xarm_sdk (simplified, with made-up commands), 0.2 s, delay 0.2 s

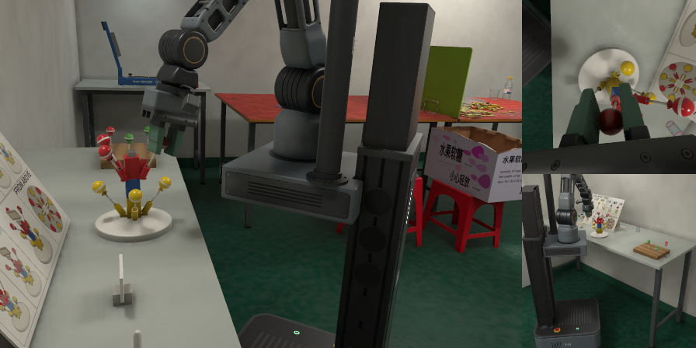R 213 368 185, 9 23 -97, 44 87 25, 25. Base. Camera -281 1031 394, 38 -88 -30, -91 -41 5
arm.set_servo_cartesian([212.7, 367.8, 185.1, 165.8, -1.0, 153.5])
arm.set_gripper_position(225)
base.move(0.0, 0.0, 0.0)

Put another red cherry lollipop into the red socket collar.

arm.set_servo_cartesian([218.0, 369.4, 175.8, 165.8, -1.0, 153.5])
arm.set_gripper_position(208)
